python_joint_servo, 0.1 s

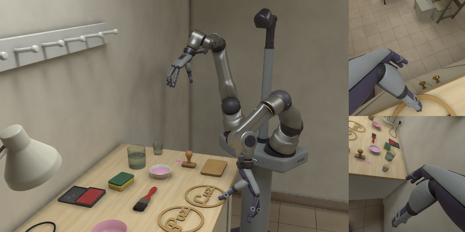R joints -36 -7 106 -40 64 42, 395 -212 286, 0 0 -100, 100 0 0, 106, tips 16 -12 136, 28 115 137, 5 116 138, -18 116 134. L joints 8 45 73 -44 51 151, 671 445 -23, 60 -20 -77, 45 -72 54, 106, tips 16 13 135, 28 -115 137, 6 -116 138, -18 -116 134. Camera 1548 1228 732, -57 -75 -32, -79 61 -1
right.servo_j([-0.635, -0.114, 1.849, -0.698, 1.114, 0.740])
right.gripper.move(0.106)
right.move_thumb(0.016, -0.012, 0.136)
right.move_index(0.028, 0.115, 0.137)
right.move_middle(0.005, 0.116, 0.138)
right.move_ring(-0.018, 0.116, 0.134)
left.servo_j([0.145, 0.781, 1.280, -0.771, 0.888, 2.631])
left.gripper.move(0.106)
left.move_thumb(0.016, 0.013, 0.135)
left.move_index(0.028, -0.115, 0.137)
left.move_middle(0.006, -0.116, 0.138)
left.move_ring(-0.018, -0.116, 0.134)

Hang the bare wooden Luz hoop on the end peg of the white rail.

right.servo_j([-0.636, -0.114, 1.849, -0.699, 1.115, 0.741])
left.servo_j([0.181, 0.751, 1.322, -0.777, 0.860, 2.612])
left.move_thumb(0.016, 0.011, 0.136)
